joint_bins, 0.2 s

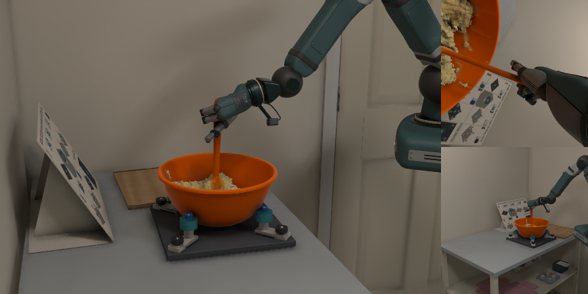R joints -38 28 115 -38 -77, 593 380 277, 94 -1 -34, 2 100 2, 0, tips 64 96 79, 22 41 60, 5 42 53. Torso joints 712. Base. Camera 28 1611 606, 36 -89 -28, -93 -38 0

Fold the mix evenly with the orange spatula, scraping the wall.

119 117 142 124 127 0 128 128 128 128 128 128 129 129 127 128 128 128 128
